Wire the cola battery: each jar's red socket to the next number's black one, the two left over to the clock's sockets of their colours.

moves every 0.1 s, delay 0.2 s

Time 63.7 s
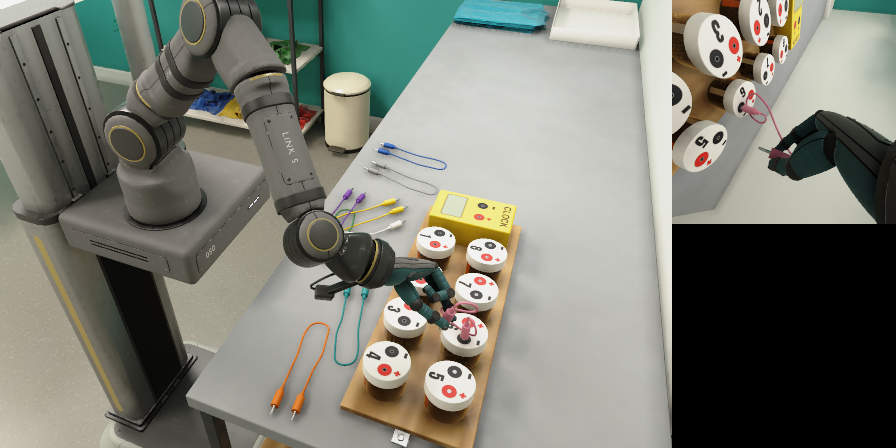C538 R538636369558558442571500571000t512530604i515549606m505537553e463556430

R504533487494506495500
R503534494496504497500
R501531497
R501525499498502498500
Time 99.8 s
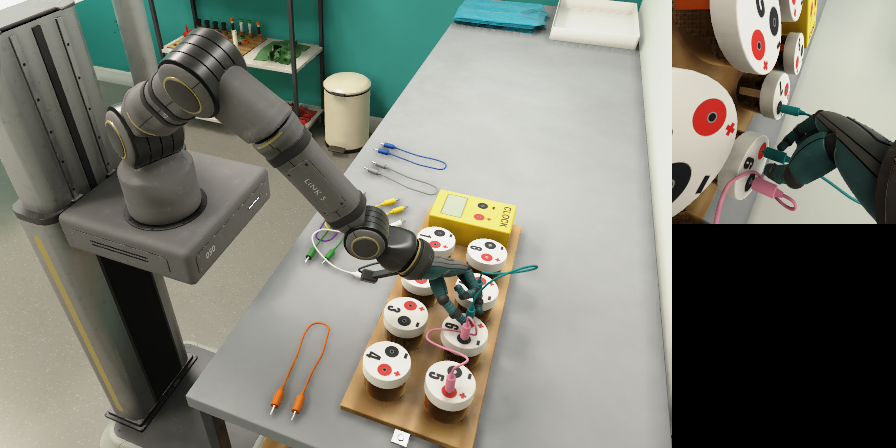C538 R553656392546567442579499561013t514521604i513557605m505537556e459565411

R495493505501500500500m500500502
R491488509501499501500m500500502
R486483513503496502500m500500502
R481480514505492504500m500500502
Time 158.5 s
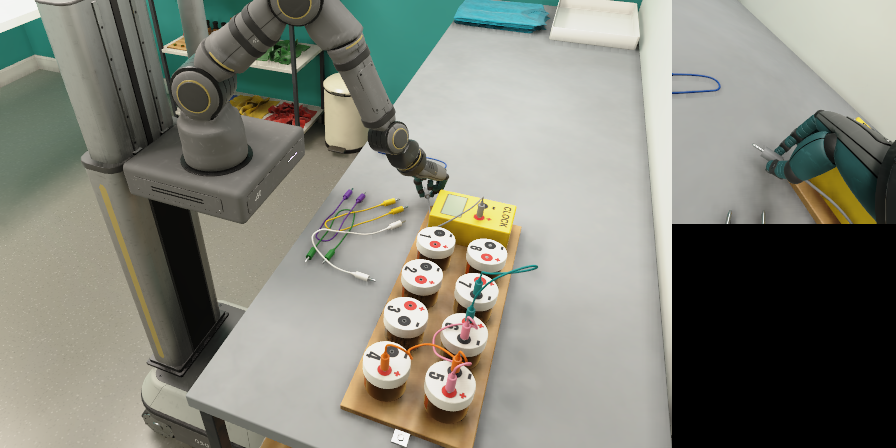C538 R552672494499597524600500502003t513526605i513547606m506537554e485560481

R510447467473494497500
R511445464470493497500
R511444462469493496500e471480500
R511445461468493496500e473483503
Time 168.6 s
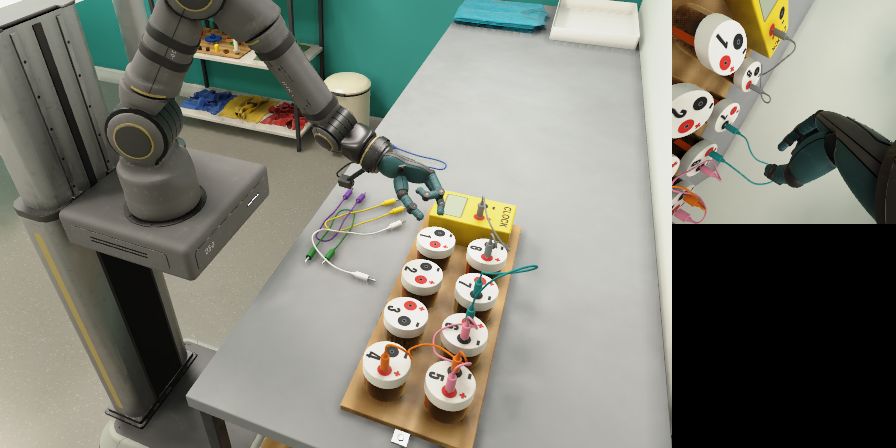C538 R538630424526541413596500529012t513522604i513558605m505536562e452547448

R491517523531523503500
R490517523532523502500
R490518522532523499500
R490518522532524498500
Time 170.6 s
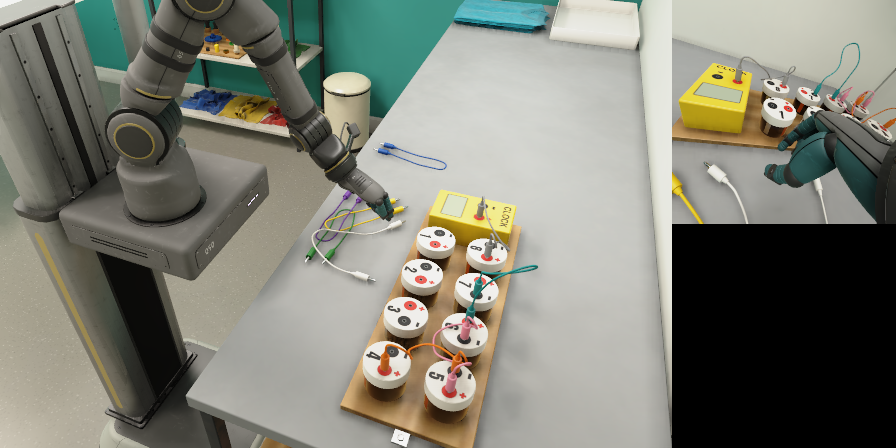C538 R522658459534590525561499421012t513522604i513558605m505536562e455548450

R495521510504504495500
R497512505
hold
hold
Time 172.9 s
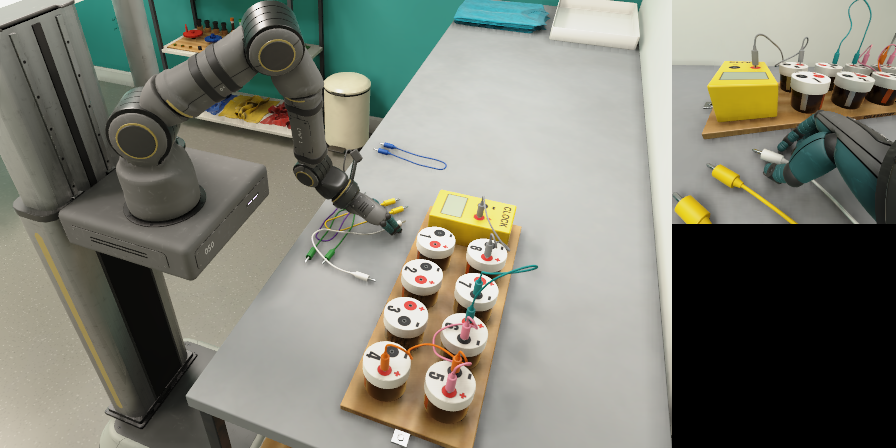C538 R530677472555576534553499415011t514523604i513556605m505536562e476570454

Rt498504500
Rt498504500i500495500
Rt498505500i500494500
Rt498505500i500493500
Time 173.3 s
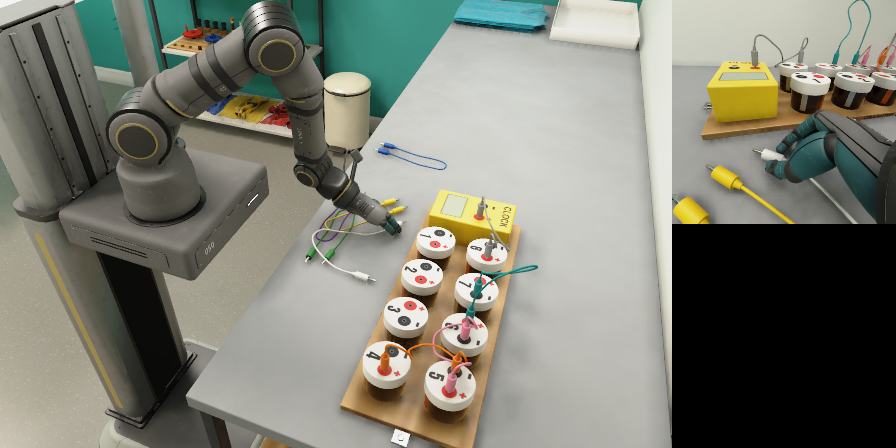C538 R530677472555576534553499415005t514527605i513553606m505536562e476570454

Rt499504500i501492500
Rt499506498i501492497
Rt500512496i502488495m500500498
Rt500516493i502484492m500500497
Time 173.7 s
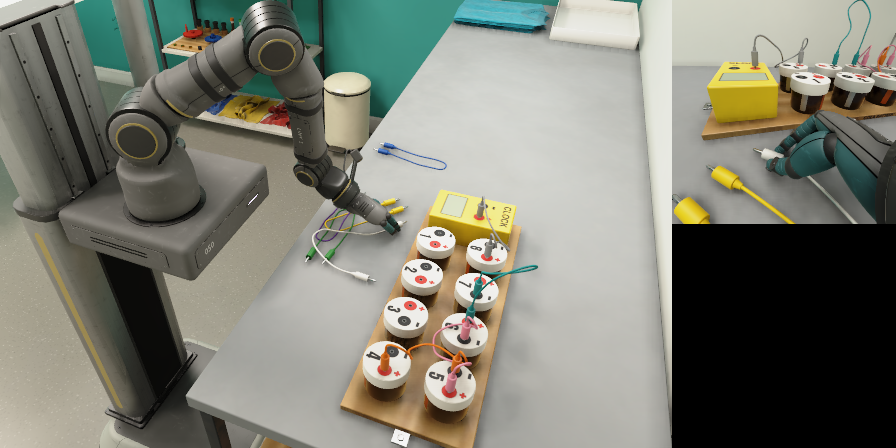C538 R530677472555576534553499415002t514529606i513550607m505536562e476570454

hold
Rt500517494i503483494m500500497
hold
hold
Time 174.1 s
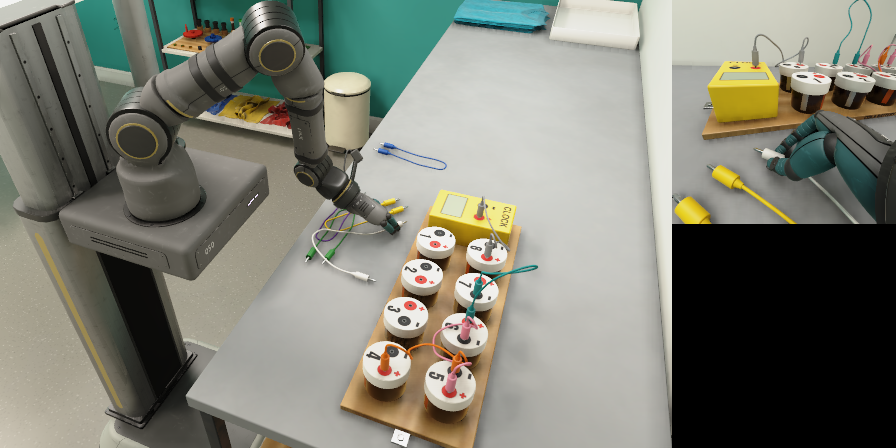C538 R530677472555576534553499415001t514529604i513549605m505536560e476570454

R500501500m500500497
R500499500
R500493499499500502500
R500485498498499503500m500500498
R500474492496497506500t500514495i502485494m500500498
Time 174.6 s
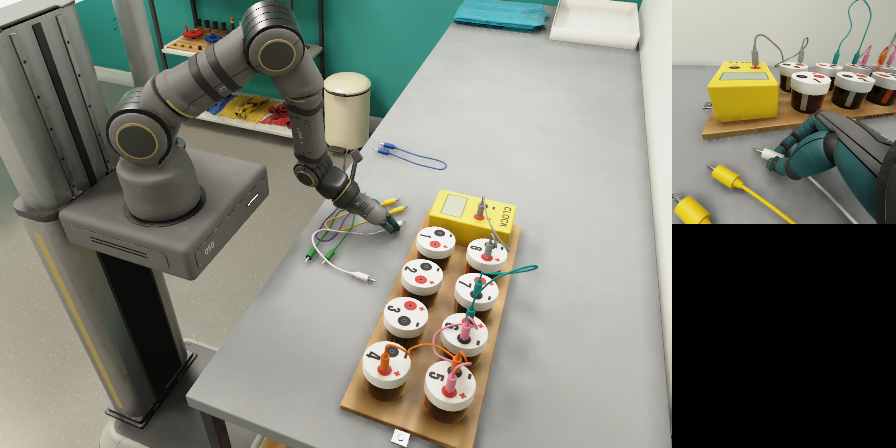C538 R530677472555576534553499415001t514530605i513549606m505537556e476570454

R500465484494495510500t501510497i501490497
R500458474490493515500t501508497i501492497m500501499
R499454465486491519500
R499450459483490522500
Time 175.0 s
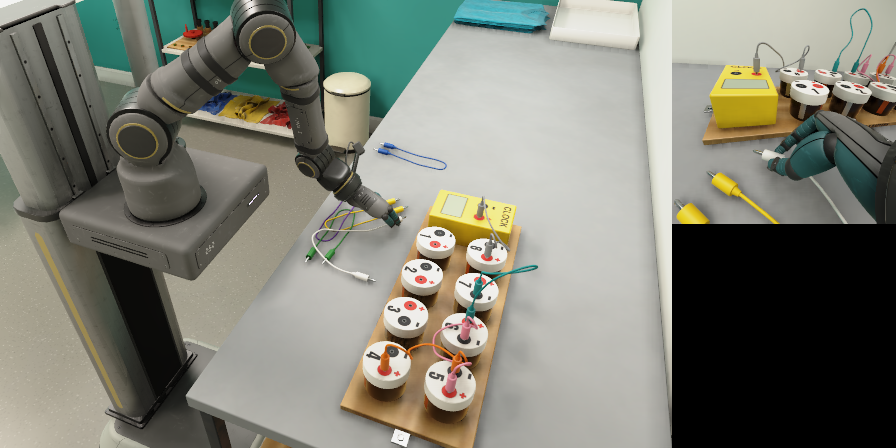C538 R530671471550580532555500416001t513529605i513549606m505537554e472563453

R499448455481488523500
R500447455479487524500t502511497i502490497
R500448455478486523500t502512496i502488496
R503452456477486523500t502514496i502487496
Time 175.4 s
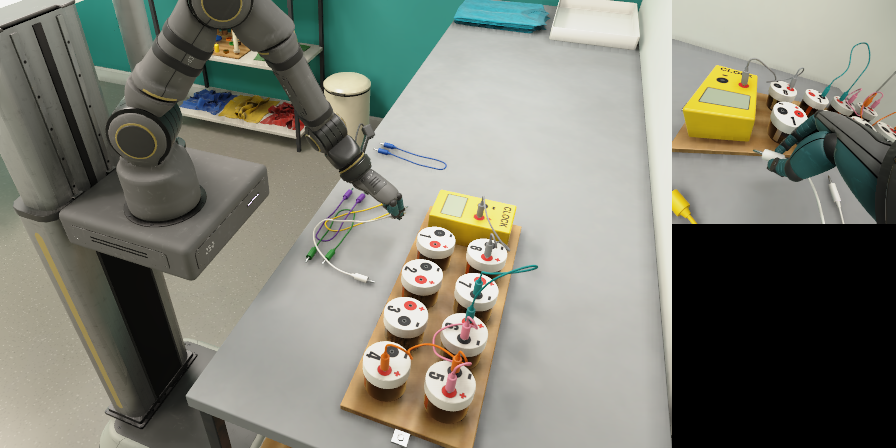C538 R529658459529593522562499422002t513529605i513549606m506538553e457550452

R507459457476486523500t501515495i502485495m500500499
R515469460475486524500t501513496i502487496
R525479464474486523500t501511497i502488496
R534488467473487522500t501513496i502487495
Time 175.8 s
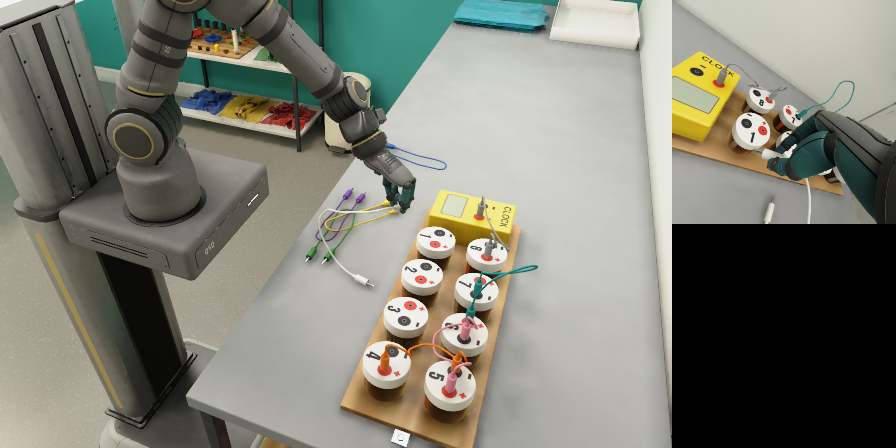C538 R529643445504600502573498432001t514530605i513549606m506538553e448544449

R541495470472487520500t502515495i503485494
R545501472471487519500t502517494i503484494
R547506472472487517500
R547511472473488514500
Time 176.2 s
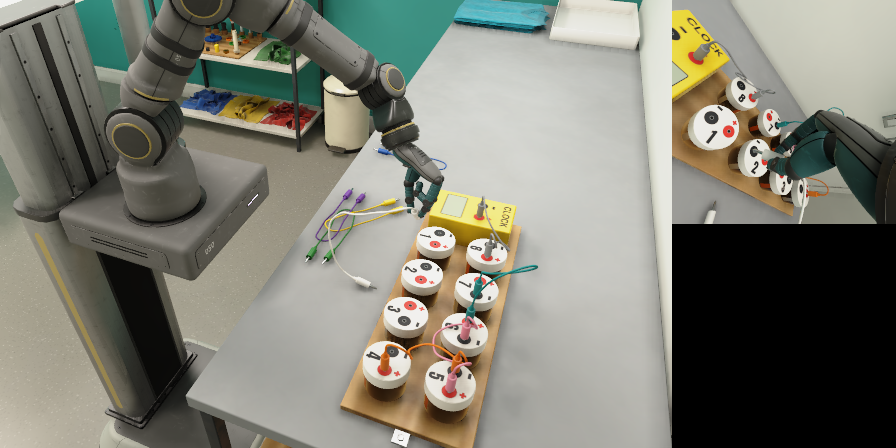C538 R537637433482595474582500443001t513529605i513549606m506538553e457549447

R547516472475489512500
R543521474478490509500
R538526476482491508500
R531527480486493505500
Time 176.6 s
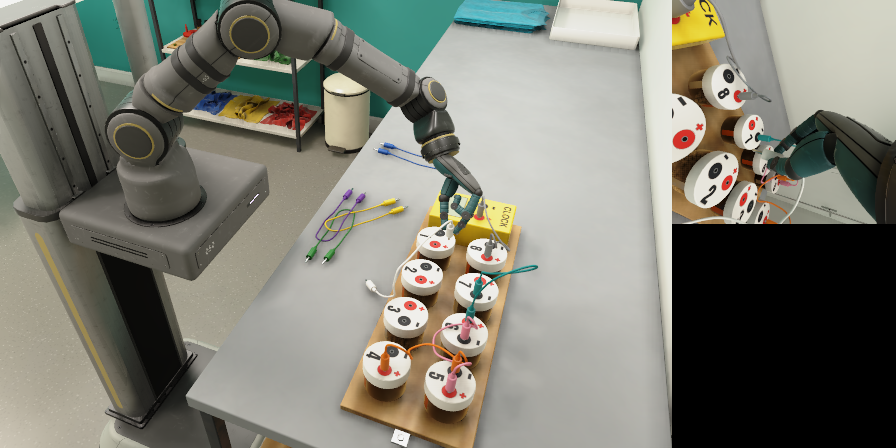C538 R550639424472580447589500453001t514530605i514549606m506538553e471562448

R523525485490495504500
R515520491493496502500
R508512495t502515495i501486495
Rt502510497i501490497
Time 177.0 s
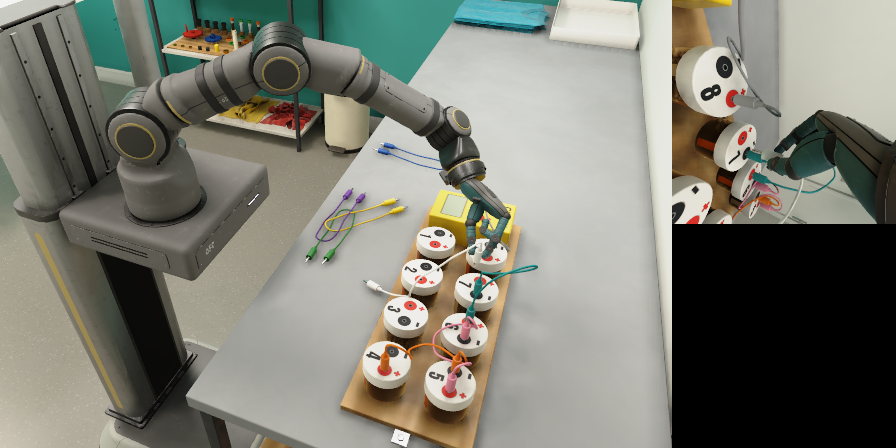C538 R561646417470567432592501460001t514530605i514549606m506538553e480577449

Rt502509497i501492497
Rm500500501
hold
hold
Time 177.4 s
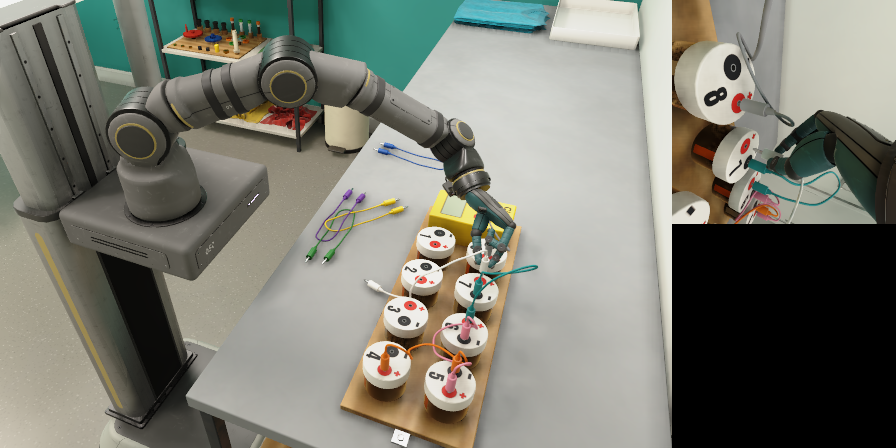C538 R563649415471564429593500462001t514529605i513550606m506538553e482581449

R499503500499500500500
R499507501
R499510501
R500510501
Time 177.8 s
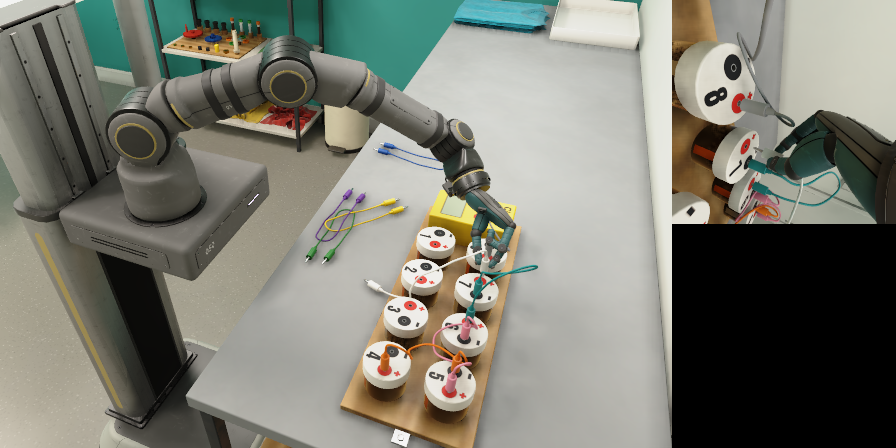C538 R563650415471564429593500462001t515530605i513550606m506538553e482581449

hold
R500503500500500501500
R499501499
hold
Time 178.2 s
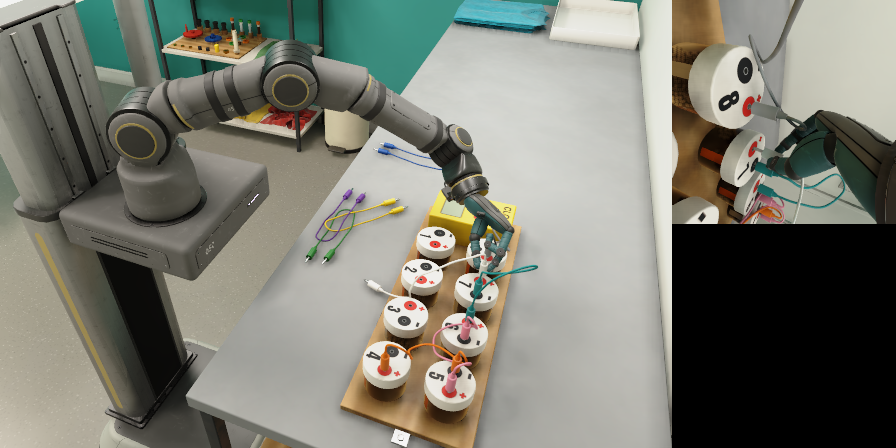C538 R563652416471564428593500462001t515530605i513550606m506538553e483583450

hold
hold
Rt500510497i501489497
R500501499t501513496i502487496
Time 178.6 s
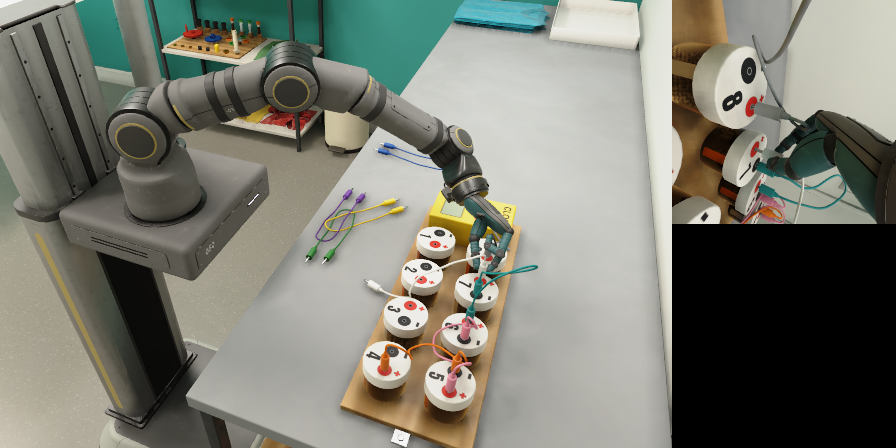C538 R563653416470563428593501462001t515530605i513550606m506538553e483583450

R499504500i502486495
R499508500m500500499
R499509500
R499508499t501515495i502486495
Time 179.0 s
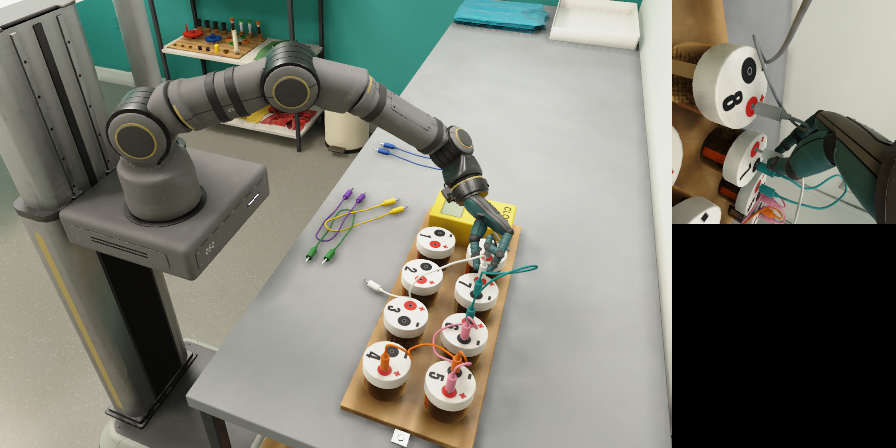C538 R563653416470563428593501462001t514530605i513550606m506538553e483583450

R500506499t502518493i503483493
Rt503520492i504481492
R499503499500500500500t503522490i504478490
Rt504524489i505476488
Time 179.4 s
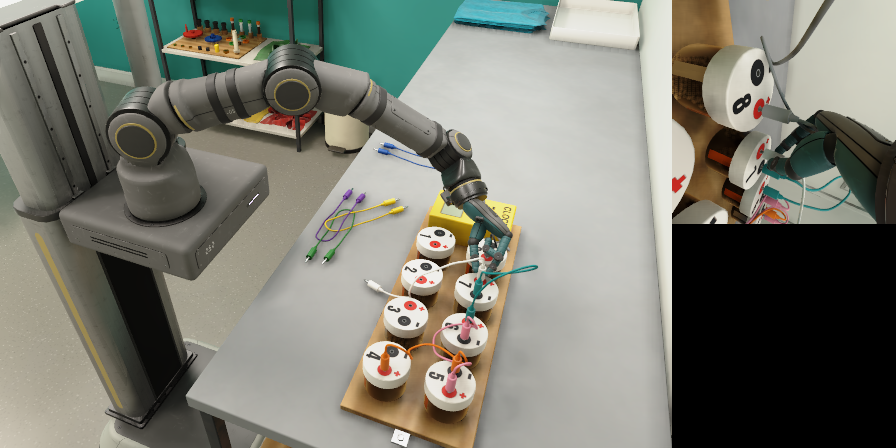C538 R563655416470563428593500462001t513530605i513549606m506538553e483585450

Rt504526488i505474487
hold
Rt503520492i504480491
Rt501507498i501493498
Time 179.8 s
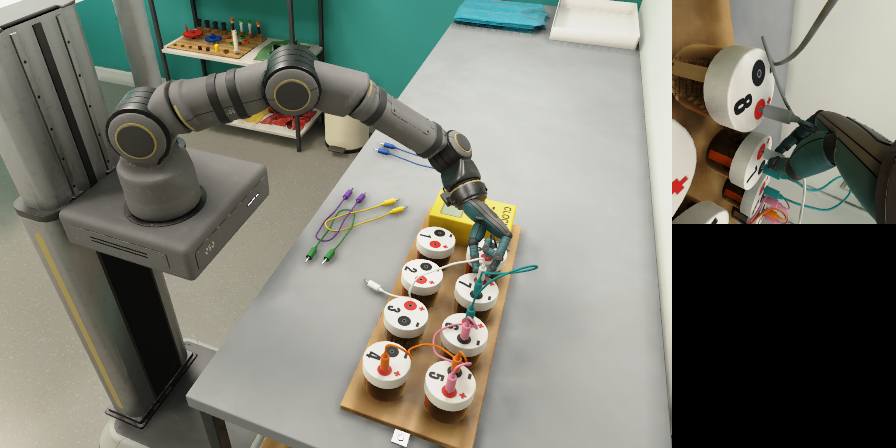C538 R563655416471563428593500462000t513531604i513549606m506538553e483585450

Rt500499500i500501500
Rt500499500i500501500
Rt500498500i500501500
Rt501498500i500501500
Rt501494499i500505499m500500501
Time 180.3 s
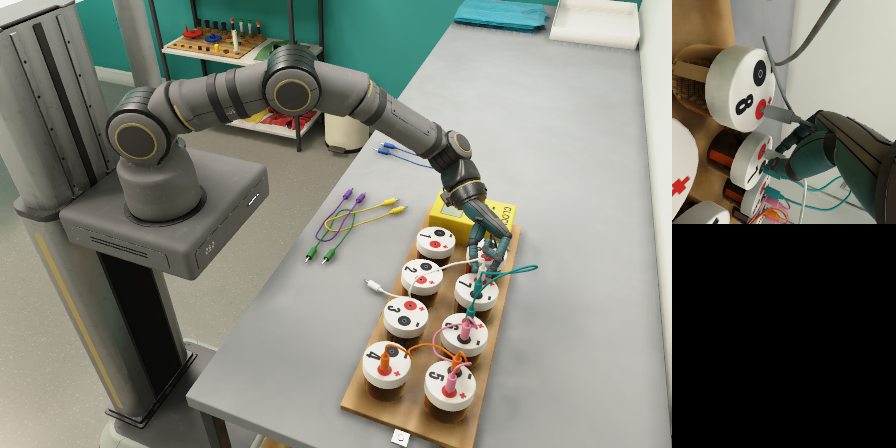C538 R562655416470563428593500462003t513529605i513552606m506538553e483585450

Rt500493500i500507499m500500502
Ri500505499m500499506
Rt499497500i500502500m500500505
R500499500m500500505
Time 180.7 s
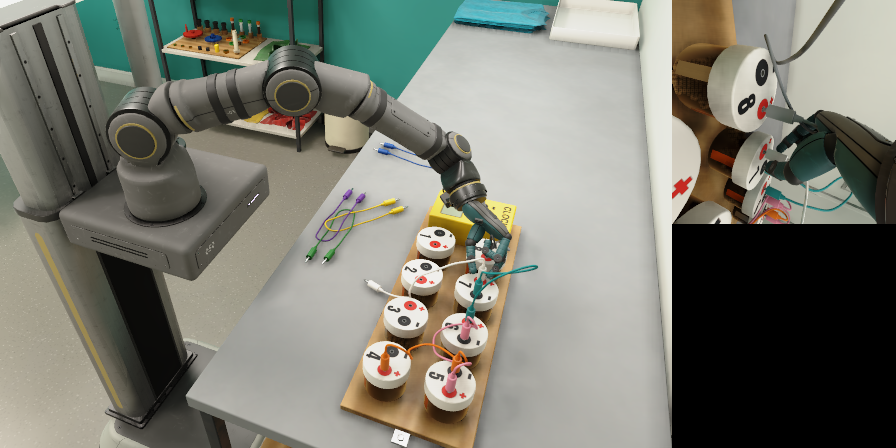C538 R562656416470563428593500462010t514524604i513556605m506538553e483585450

R501498501i500499500m500500505
R501495504500499500500m500499503
R501490508502494499500m500500502
R500483511504488499500
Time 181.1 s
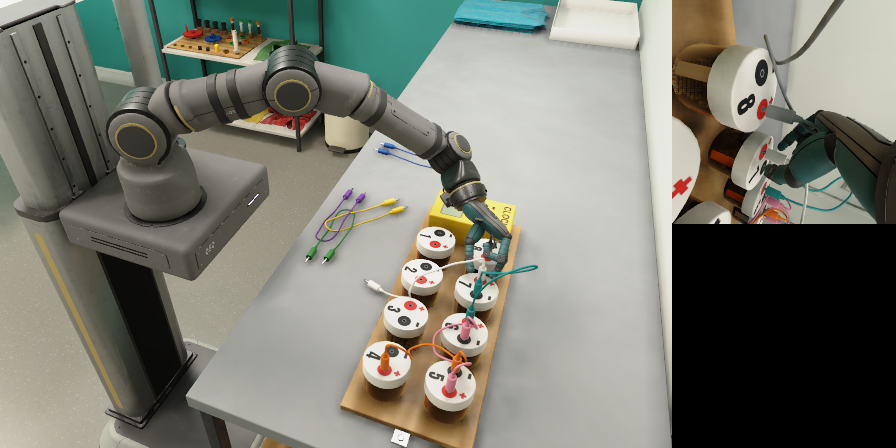C538 R563656416470563428593500462013t513521604i513558605m506537560e483585450

R498477513507478498500
R493473513510470498500
R485473512514463498500
R477477508516459500500
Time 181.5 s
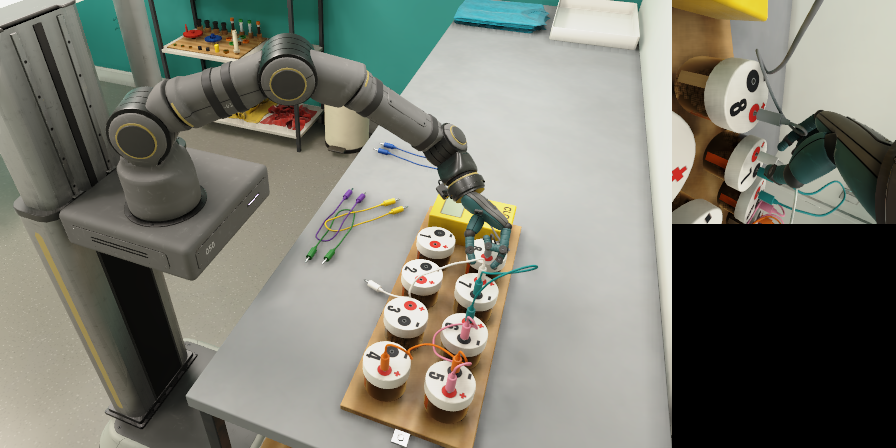C538 R563652419478565428596500471013t513521604i513557605m506537562e481578450

R470483505518458502500
R465489502518460504500
R461494500518463507500
R460496499517466509500
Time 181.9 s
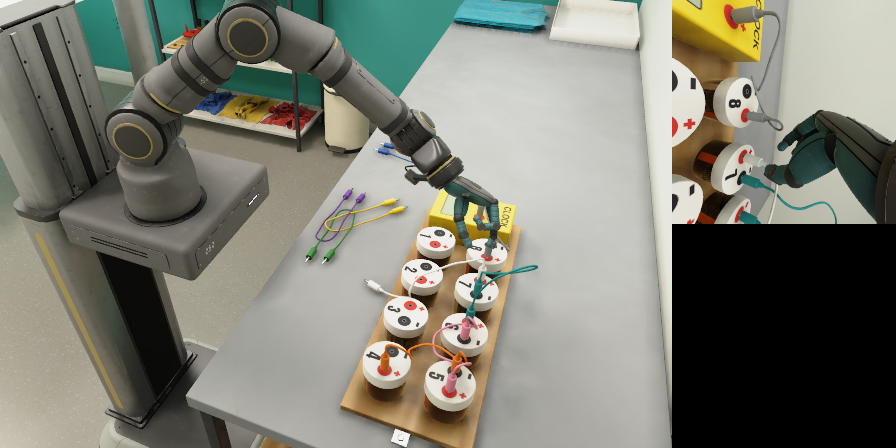C538 R560645422508575435599499512013t513521604i513557605m506537562e468559444

R461497498516469510500
R463498498516473510500
R467500498515476510500
R471503498515480511500
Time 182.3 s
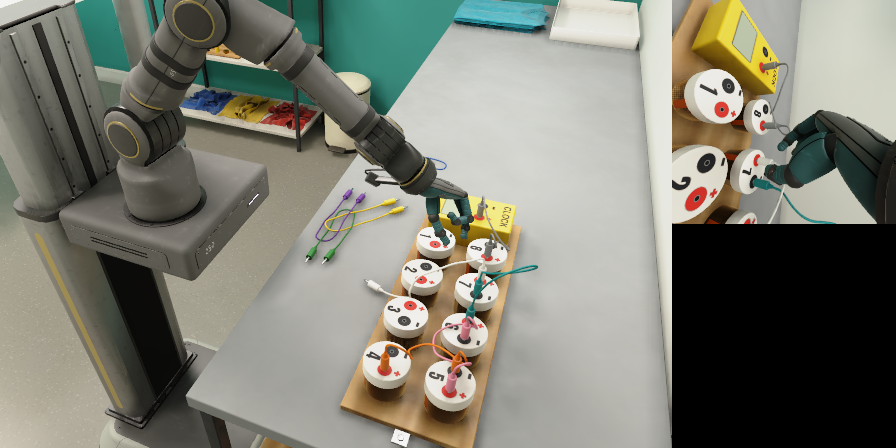C538 R549643424523587456588501547013t513521604i513557605m506537562e456551433

R474507497514483512500
R477510497514487512500
R478513497513490513500
R479514498513494513500
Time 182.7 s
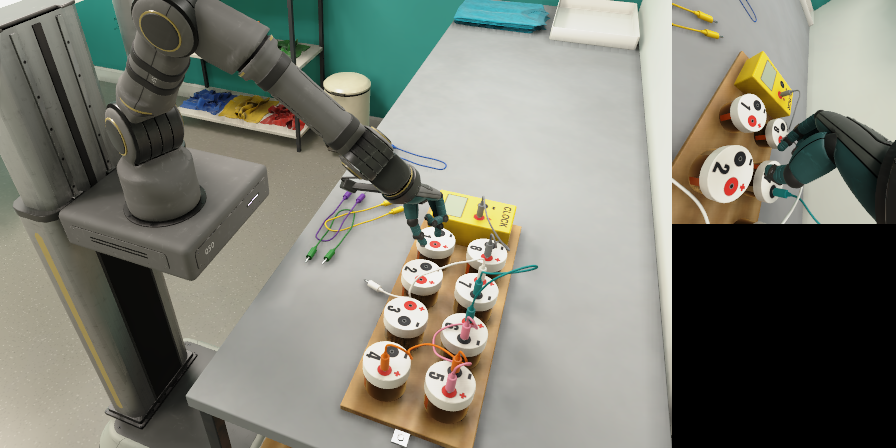C538 R539644425522594475575501567013t513521604i513557605m506537562e450551425

R479515499512497513500
R479515499512501513500
R479517499512504512500
R480519499511506512500
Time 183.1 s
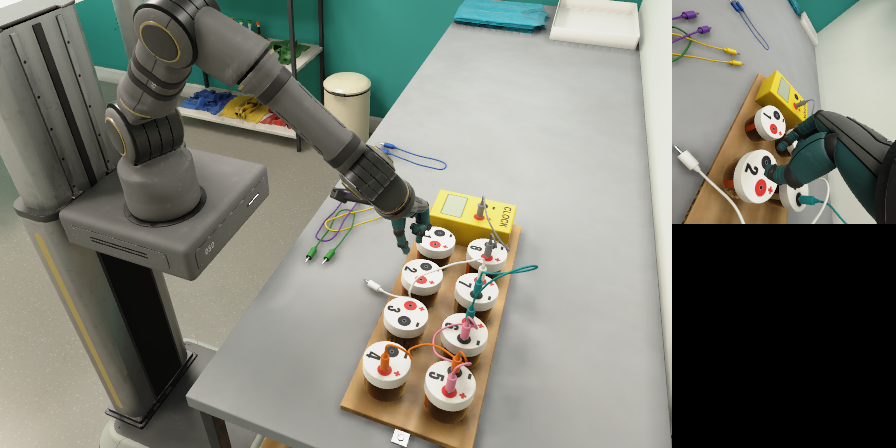C538 R532648425510599490568500573013t513521604i513557605m506537562e452553422

R480523499510507510500
R480527500508507508500
R482529500506507506500
R484528500504505504500
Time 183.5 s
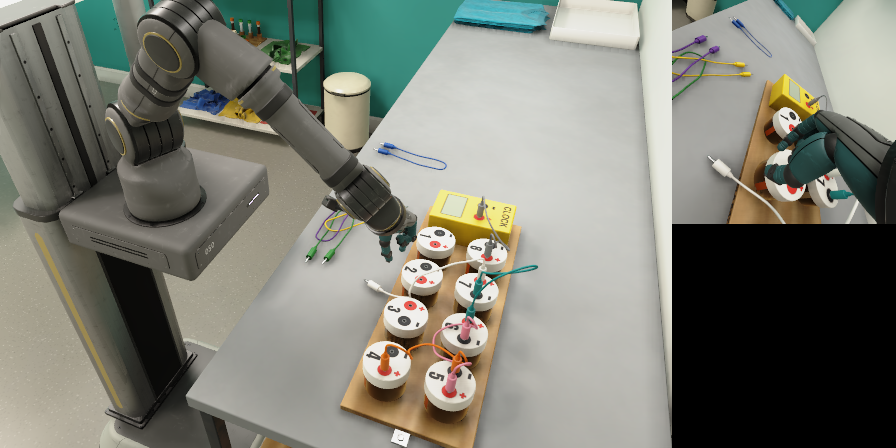C538 R526654425498600502572500570013t513521604i513557605m506537562e453556419

R490520500
R494512500
hold
hold
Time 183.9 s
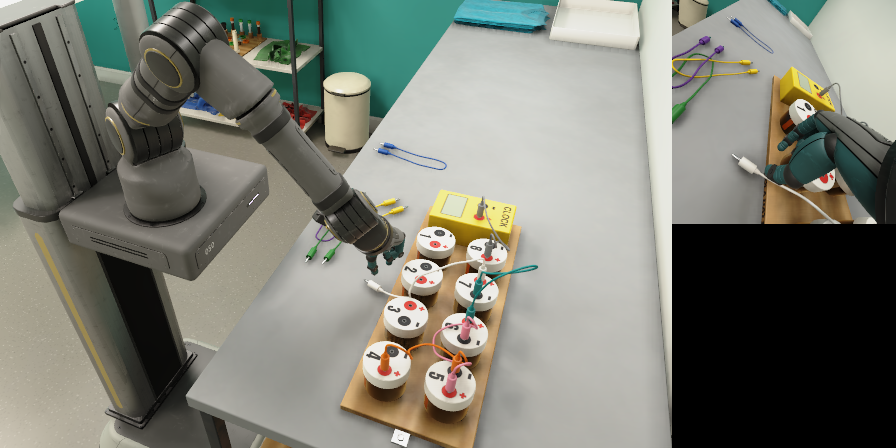C538 R520662425493599508576500565013t513521604i513557605m506537562e454559415

hold
hold
R499507501
R498515502499501499500
R497524504498501498500
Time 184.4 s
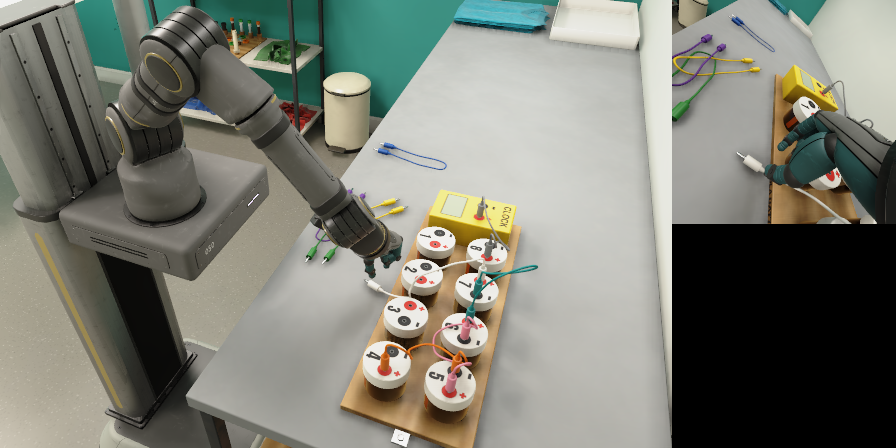C538 R520664425493599508576500565013t513521604i513557605m506537562e454560415

R496529504497501497500
R497529503
R498524502
R499516500
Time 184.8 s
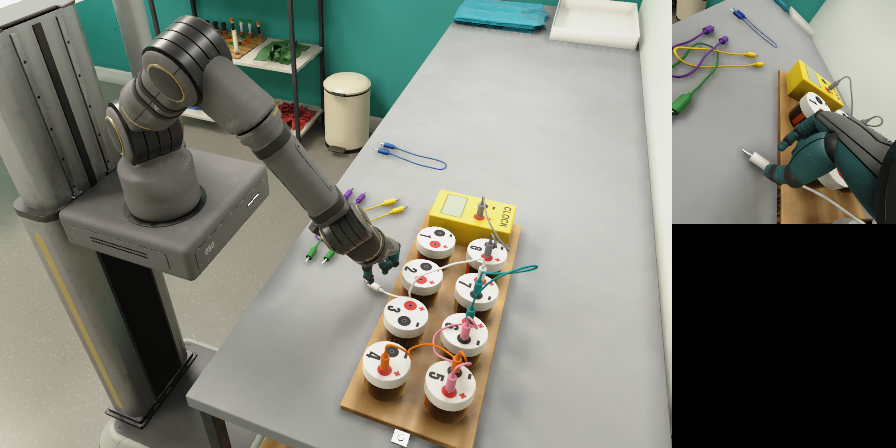C538 R519669426494600507577500564013t513521604i513557605m506537562e455562412

hold
hold
hold
hold
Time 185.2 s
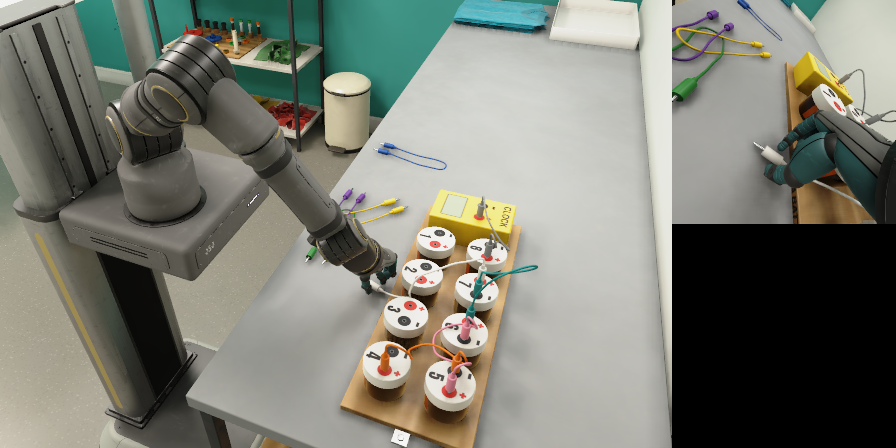C538 R519676427496600505577500564013t513521604i513557605m506537562e456566409

Rt500502500i500498500
Rt500504500i500496500
Rt500504500i500496500
Rt500504500i500495500
Rt500504500i500495500
Ri500495500
